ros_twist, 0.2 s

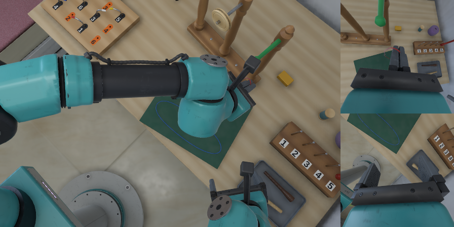R 571 -248 244, 39 37 -84, 82 -56 13, 94. L 751 -105 293, 79 -14 -60, -18 -98 0, 1. Camera 474 -122 933, 15 16 -98, 71 -70 0

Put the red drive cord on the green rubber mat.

right_twist: {linear: {x: 0.000, y: 0.000, z: 0.000}, angular: {x: 0.00, y: 0.00, z: 0.00}}
right_gripper: {position: 0.094}
left_twist: {linear: {x: -0.005, y: -0.080, z: -0.070}, angular: {x: -0.03, y: 0.03, z: -0.03}}
left_gripper: {position: 0.000}
